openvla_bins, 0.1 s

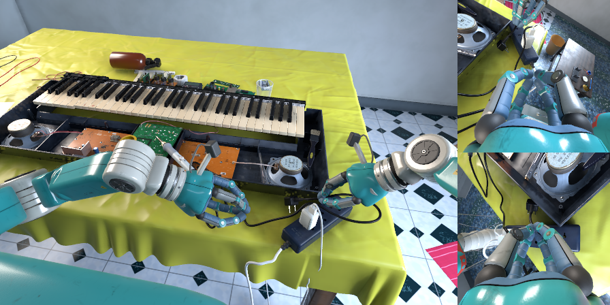R 206 95 623, -60 39 70, 73 62 29, 0, tips 0 -5 125, 7 0 127, 0 9 125, -5 0 124. L 22 107 547, 86 39 33, 46 -30 -83, 8, tips 0 11 123, 10 0 123, 0 -10 123, -10 0 123. Camera 559, 2 -75 -66

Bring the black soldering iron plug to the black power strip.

127 127 128 137 123 120 0 128 128 128 128 128 128 128 128 128 128 128 128 128 128 128 128 128 128 15 128 128 128 128 128 128 128 128 128 128 128 128
